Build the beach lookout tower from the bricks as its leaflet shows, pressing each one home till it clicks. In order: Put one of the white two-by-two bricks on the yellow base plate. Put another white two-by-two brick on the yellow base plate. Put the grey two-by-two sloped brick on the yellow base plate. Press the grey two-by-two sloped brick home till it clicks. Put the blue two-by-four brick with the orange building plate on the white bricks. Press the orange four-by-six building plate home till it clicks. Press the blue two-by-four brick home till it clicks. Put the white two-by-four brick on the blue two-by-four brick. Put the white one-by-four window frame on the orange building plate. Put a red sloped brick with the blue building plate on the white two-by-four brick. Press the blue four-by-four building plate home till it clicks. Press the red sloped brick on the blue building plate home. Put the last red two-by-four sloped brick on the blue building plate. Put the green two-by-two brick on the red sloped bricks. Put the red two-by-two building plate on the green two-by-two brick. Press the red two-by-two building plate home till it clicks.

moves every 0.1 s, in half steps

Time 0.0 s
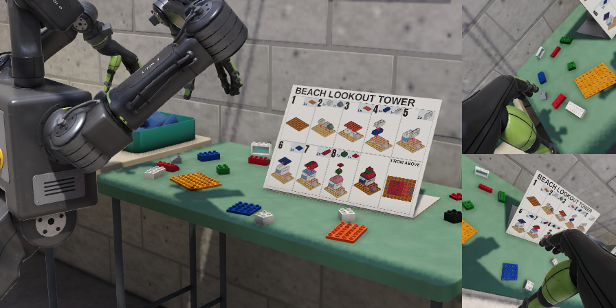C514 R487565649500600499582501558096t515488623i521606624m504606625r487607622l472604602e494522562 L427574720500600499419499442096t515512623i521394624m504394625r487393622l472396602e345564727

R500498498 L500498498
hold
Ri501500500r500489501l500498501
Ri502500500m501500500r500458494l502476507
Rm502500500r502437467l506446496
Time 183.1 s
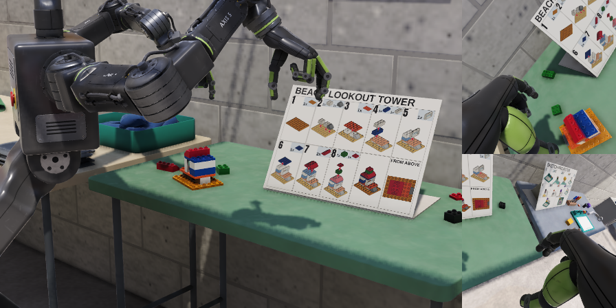C514 R533556592500600500600500497073t515503625i523591625m506591625r490541566l478539559e469544537 L475579714500600500411500454056t515501624i515405625m506457574r490460566l479461560e415527770

hold
B501496505
B502491514
B503484525
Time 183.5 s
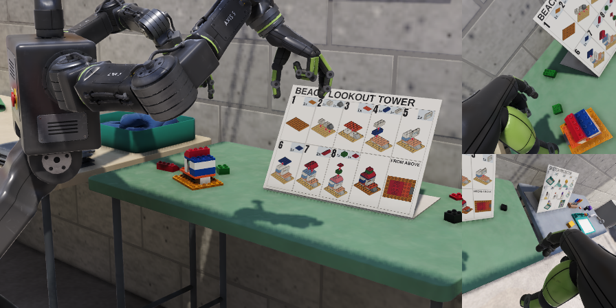C514 R535556594501600500600499499073t515503625i523591625m506591625r490541566l478539559e472544537 L475579714500600500412500452056t515501624i515405625m506457574r490460566l479461560e413527768

B504478534
B506472542
B507467550
B509463557
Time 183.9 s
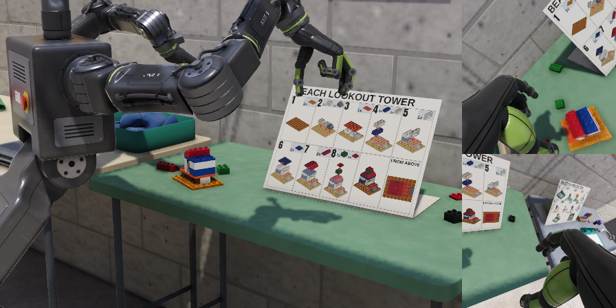C514 R548556603500600500599500513073t515503625i523591625m506591625r490541566l478539559e491544538 L472579714500600500420500441056t515501624i515405625m506457574r490460566l479461560e405527761

B510459564
B511456570
B512453575
B512451577
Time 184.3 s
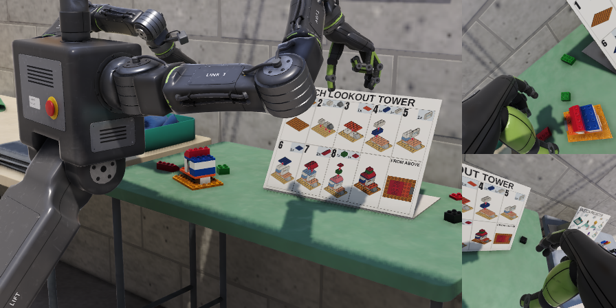C514 R566556621500600500594500534073t515503625i523591625m506591625r490541566l478539559e523544546 L468578713500600500434500425056t515501624i515405625m506457574r490460566l479461560e393527745

B513448580
B513448581
B513448581
B513448581
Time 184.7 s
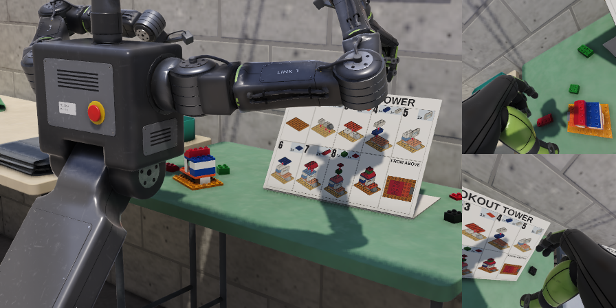C514 R582556646500600500583500556073t515503625i523591625m506591625r490541566l478539559e559544562 L464578711500600500455500411056t515501624i515405625m506457574r490460566l479461560e383527724

B513451577
B512452574
B511455569
L496498499 B510459564
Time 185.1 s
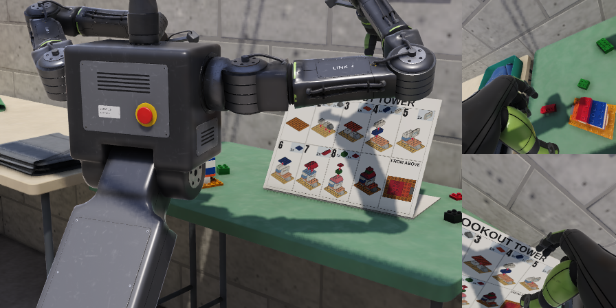C514 R590556671500600500569500572073t515503625i523591625m506591625r490541566l478539559e586544585 L461579709500600500475500403056t515501624i515405625m506457574r490460566l479461560e379527704

B509463559
B508467552
B506472543
B504478534
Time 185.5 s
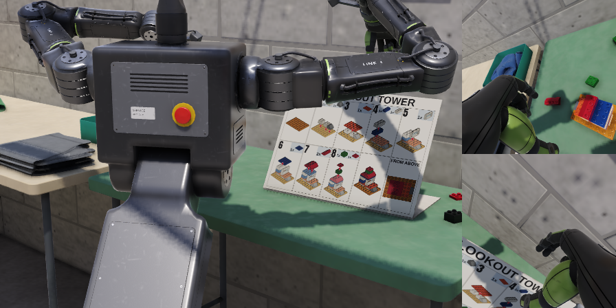C514 R593557689500600500558500582073t515503625i523591625m506591625r490541566l478539559e602544605 L459579708500600500490500401056t515501624i515405625m506457574r490460566l479461560e379527689

B503484525
B502490515
hold
hold
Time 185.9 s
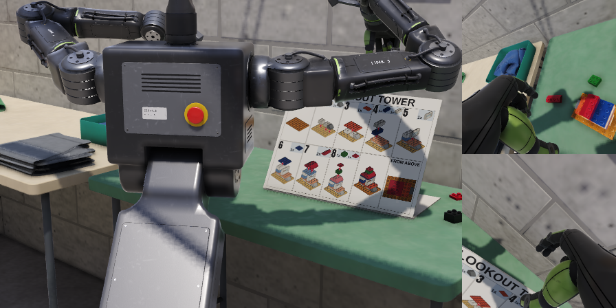C514 R593556694500600500554500584073t515503625i523591625m506591625r490541566l478539559e607544611 L459578707500600500493500400056t515501624i515405625m506457574r490460566l479461560e379527684

hold
L496510510500498500500 B500500501
L496526522500496500500
L494542538500486500500
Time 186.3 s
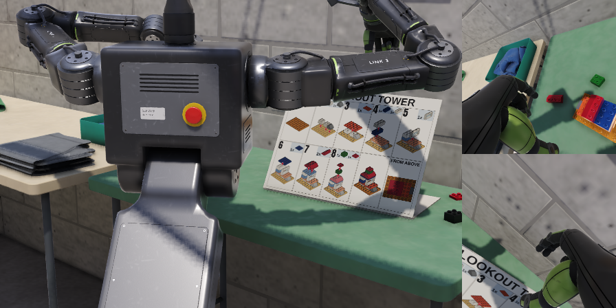C514 R592556694500600500554500584073t515503625i523591625m506591625r490541566l478539559e607544611 L458582711500600500496500400056t515501624i515405625m506457574r490460566l479461560e379529684

L490552547500474500500
L488552547500468500500
L489548543502464500500
L490542539502462500500
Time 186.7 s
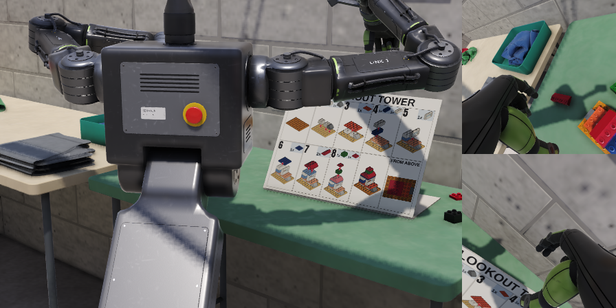C514 R592556694500600500554500584073t515503625i523591625m506591625r490541566l478539559e607544611 L456594721500600500521500402056t515501624i515405625m506457574r490460566l479461560e384535689

L490542537502462498500e531516519
L490542537502462498500
L490542537500462500500
L490544539500462500500
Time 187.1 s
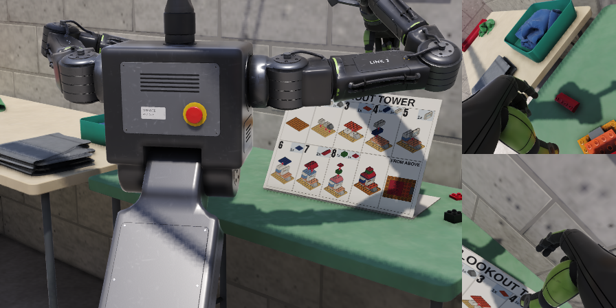C514 R592556694500600500554500584073t515503625i523591625m506591625r490541566l478539559e607544611 L454603729500600500548500412056t515501624i515405625m506457574r490460566l479461560e391539693

L492544539500462500500
L490542537500462500500
L490544537502464500500
L489552543502464500500e539528512
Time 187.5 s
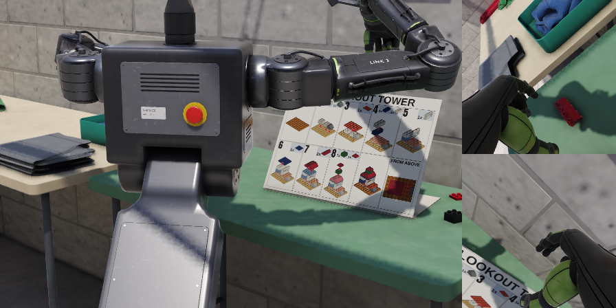C514 R592556694500600500554500584073t515503625i523591625m506591625r490541566l478539559e607544611 L453614738500600500570500429056t515501624i515405625m506457574r490460566l479461560e399546696

L491558545500468500500
L492554539500478500500
L492542527502488498500
L494524513
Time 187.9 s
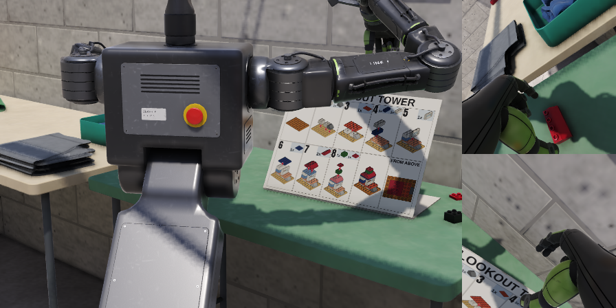C514 R592556694500600500554500584073t515503625i523591625m506591625r490541566l478539559e607545611 L451625746500600500580500440056t515501624i515405625m506457574r490460566l479461560e406553698

hold
L498498498
hold
hold
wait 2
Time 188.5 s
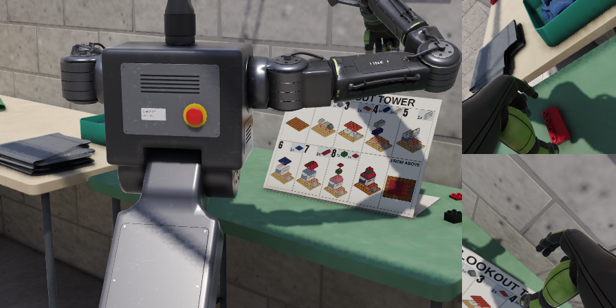C514 R592556694500600500554500584073t515503625i523591625m506591625r490541566l478539559e607545611 L451625746500600500580500440056t515501624i515405625m506457574r490460566l479461560e406553698

L500498498
hold
hold
hold
L501518496t500494501i500504501
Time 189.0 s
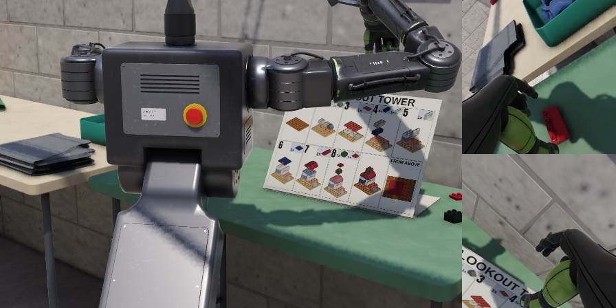C514 R592556694500600500554500584073t515503625i523591625m506591625r490541566l478539559e607545611 L452625746500600500580500440056t515501624i515405625m506457574r490460566l479461560e406553698

L503540494t501489501i501509501m500500498r500500498l500500498
L503546494500500502500t500495501i500503501m499500500r500501500l501500500
L500542498t500503500i500498500m500500501r500500501
L498524500i500497499r500500501l500500501
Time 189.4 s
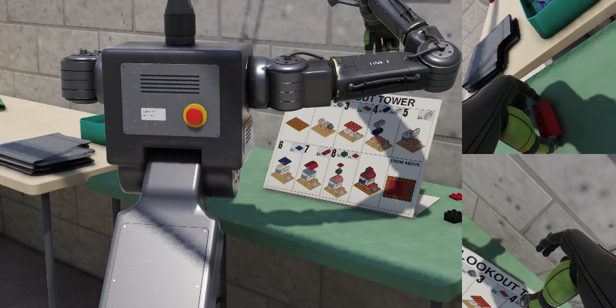C514 R592556694500600500554500584073t515503625i523591625m506591625r490541566l478539559e607545611 L453634745499600500580501440048t515495625i515409626m506457574r490460566l479461559e408559698

hold
hold
Lt500496500i500504500
Lt500496500i500505500
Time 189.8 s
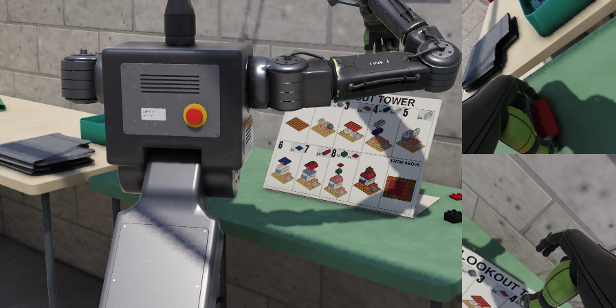C514 R592556694500600500554500584073t515503625i523591625m506591625r490541566l478539559e607545611 L453635745499600500580501440048t515497625i515411625m506457575r490460566l479461560e409560698

Li500505500
Lt500497500i500505500
Lt500497500i500505500
L496498497t500497500i500505500
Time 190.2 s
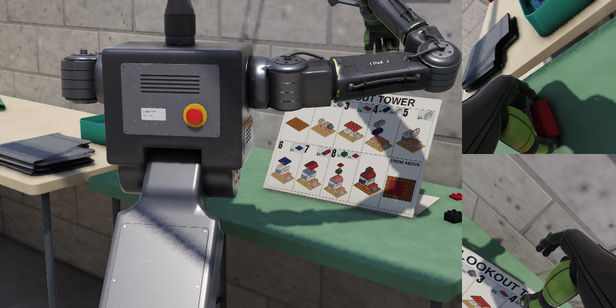C514 R592556694500600500554500584073t515503625i523591625m506591625r490541566l478539559e607545611 L453635745499600500580501440042t515494625i515417625m506457575r490460566l479461560e409560698

Lt500501500i500501500
Lt500496500i500505500m500500499r500500499
Lt501490500i501510500m500500497r500500497l501500497
Lt501485499i501514499
Lm500500497r500500497
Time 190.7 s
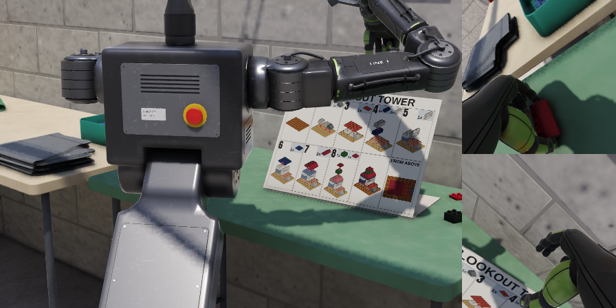C514 R592556694500600500554500584073t515503625i523591625m506591625r490541566l478539559e607545611 L452635745499600500580501440040t515493625i515419626m506456572r490460564l479461557e408560698

Lt500484499i501515498m500500497r500500497l501500497
Lm500500497r500500497
Lm500500497r500500497l500500498
Lt501485499m500500497r500500497l500500498
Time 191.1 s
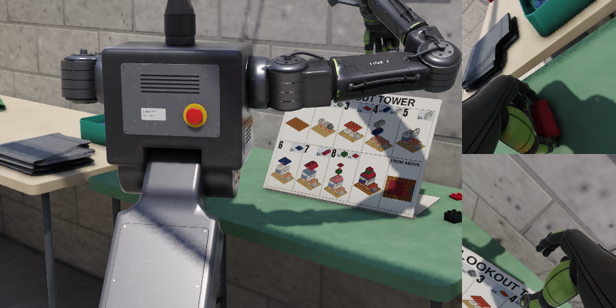C514 R592556694500600500554500584073t515503625i523591625m506591625r490541566l478539559e607545611 L452635745499600500580501440040t515492625i515419625m506456568r490460560l479461554e408560698

L498496498
L498480498m500500497r500499498l500499498e498484500
L498462498500504498500e492472501
L501446496500516498500
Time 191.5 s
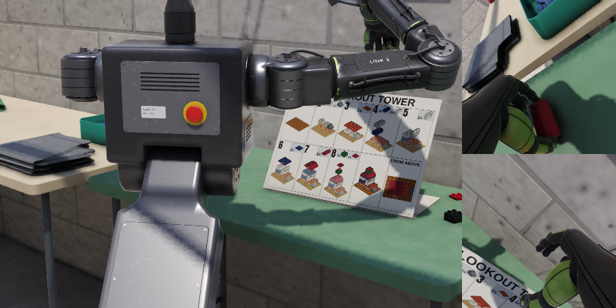C514 R592556694500600500554500584073t515503625i523591625m506591625r490541566l478539559e607544611 L453631745500600500579500439040t515492624i515419625m506456565r491459558l479460552e407556698

L501440492500526500500t501484499m500499498r499499499l500499499
L506440491500534500500
L506454487500536500500
L504464487500536500500r500498499l500499499
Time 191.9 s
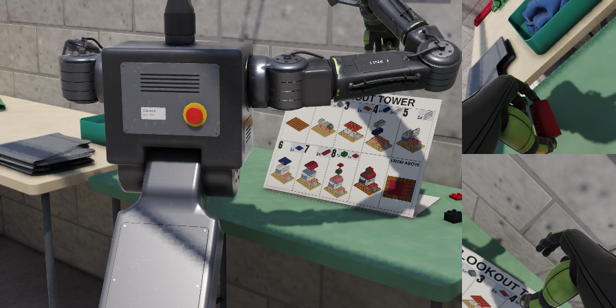C514 R592556694500600500554500584073t515503625i523591625m506591625r490541566l478539559e607544611 L454620743500600500563500423040t515492624i515419625m506455563r490459557l478459551e401549697

L506468487500538500500
L509470485500538500500e473472490
L509472483500536500500e475476490
L509474479500536500500e475484490
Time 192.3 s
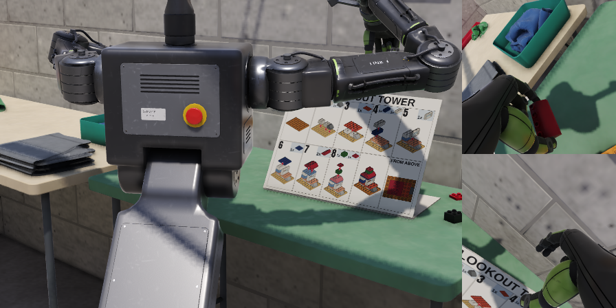C514 R592556694500600500554500584073t515503625i523591625m506591625r490541566l478539559e607545611 L456614740500600500539500408040t515492624i515419625m506455563r490457556l478458551e394544695

L511476480500536500500e477486490
L514480478500538500500
L514482478500536500500
L514482476500536500500
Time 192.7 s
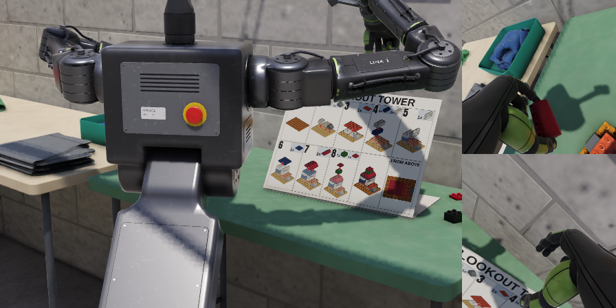C514 R592556694500600500554500584073t515503625i523591625m506591625r490541566l478539559e607544611 L459609736499600501513501401040t515492624i515419625m506455563r490457556l478458551e389542693

L514486474500538500500
L514488474500536498500
L516490474500536498500
L516492474500538500500e487494492
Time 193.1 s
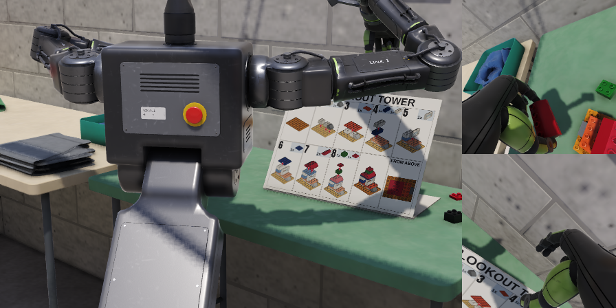C514 R592556694500600500554500584073t515503625i523591625m506591625r490541566l478539559e607544611 L463607731500600501485501401040t515492624i515419625m506455563r490457556l478458551e385541690

L517492472500538500500e489492492
L517494472500536500500e485492491
L517496472500536500500
L517496472500536500500
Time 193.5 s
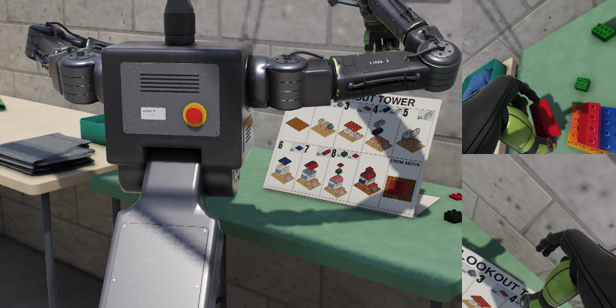C514 R592556694500600500554500584073t515503625i523591625m506591625r490541566l478539559e607544611 L467606725500600501458501409040t515492624i515419625m506455563r490457556l478458551e382540689

L517496472500538500500
L517496472500536500500
L517496472500536500500
L517498470500536500500
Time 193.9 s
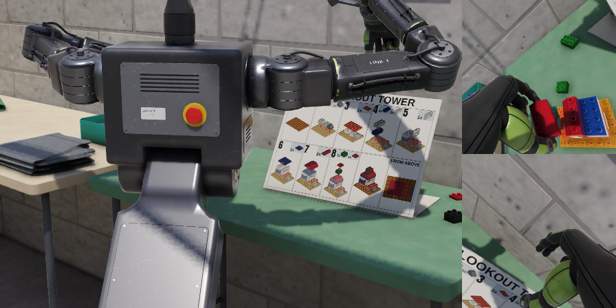C514 R592556694500600500554500584073t515503625i523591625m506591625r490541566l478539559e607544611 L471606719499600501435501424040t515492624i515419625m506455563r490457556l478458551e381540688

L519498469500538500500
L525500461498536500500e508492503
L529500456498534500500e515488507
L529506456500524500500
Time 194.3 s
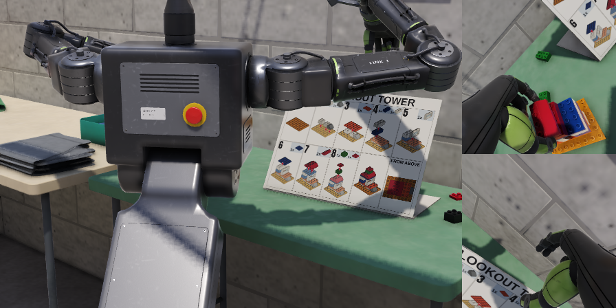C514 R592556694500600500554500584073t515503625i523591625m506591625r490541566l478539559e607544611 L476606711500600501417500445040t515492624i515419625m506455563r490457556l478458551e382538689

L525510461500514500500
L514508476
L501502492500502498500
hold
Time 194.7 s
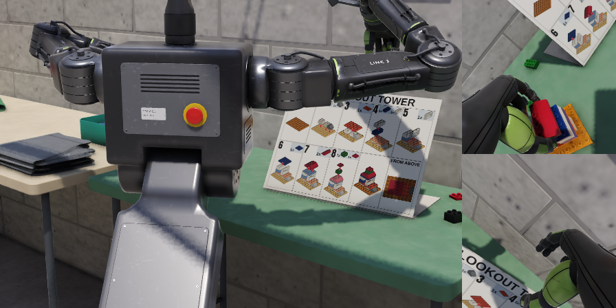C514 R592556694500600500554500584073t515503625i523591625m506591625r490541566l478539559e607544611 L480608706500600501413500450040t515492624i515419625m506455563r490457556l478458551e385539690

hold
L499512496
L501526494500502500500
L501530494
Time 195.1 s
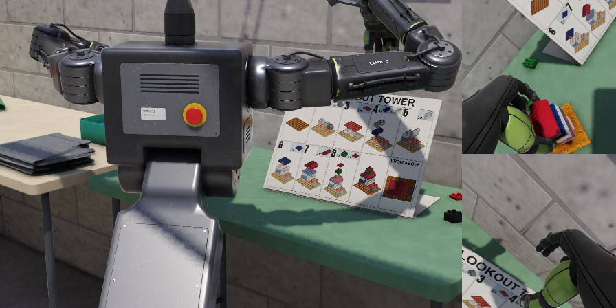C514 R592556694500600500554500584073t515503625i523591625m506591625r490541566l478539559e607544611 L480610706500600501413501451040t515492624i515419625m506455563r490457556l478458551e385541690

L498526498
L498514498
hold
hold
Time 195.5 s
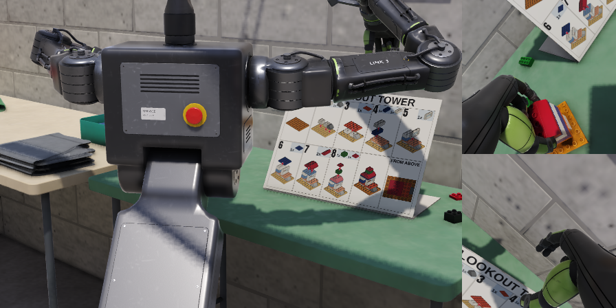C514 R592556694500600500554500584073t515503625i523591625m506591625r490541566l478539559e607544611 L480614705500600501413501451040t515492624i515419625m506455563r490457556l478458551e385544691

hold
L498498502
L495498503502500500500
L495500503
L498500502
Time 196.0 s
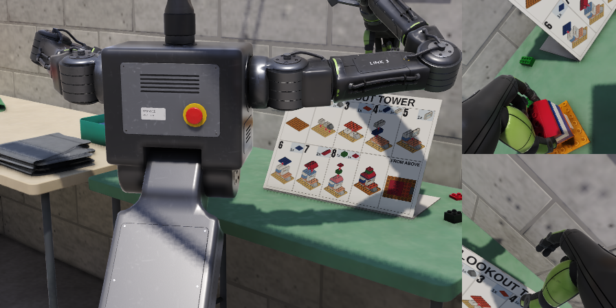C514 R592556694500600500554500584073t515503625i523591625m506591625r490541566l478539559e607544611 L480614706500600502413501451040t515492624i515419625m506455563r490457556l478458551e385544691

hold
L498500500
L500500500
L502500500
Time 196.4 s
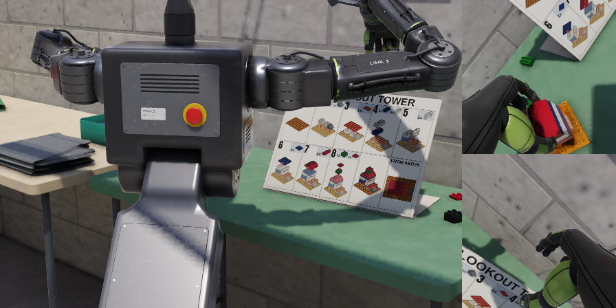C514 R592556694500600500554500584073t515503625i523591625m506591625r490541566l478539559e607544611 L481615706500600502413501451040t515492624i515419625m506455563r490457556l478458551e385544691

L500500500
L496500497
L494500497
L494502497
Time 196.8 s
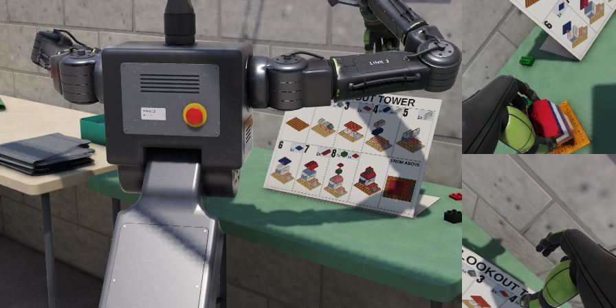C514 R592556694500600500554500584073t515503625i523591625m506591625r490541566l478539559e607544611 L480615706500600502413501451040t515492624i515419625m506455563r490457556l478458551e385544691

hold
L498504498
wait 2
L497498495
L497492493
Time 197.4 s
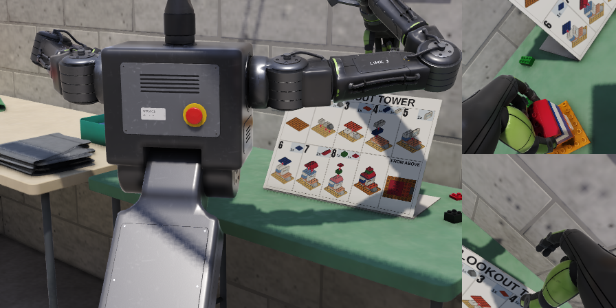C514 R592556694500600500554500584073t515503625i523591625m506591625r490541566l478539559e607544611 L480615706500600502413501451040t515492624i515419625m506455563r490457556l478458551e385544691

hold
hold
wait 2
L498498500
L500502502
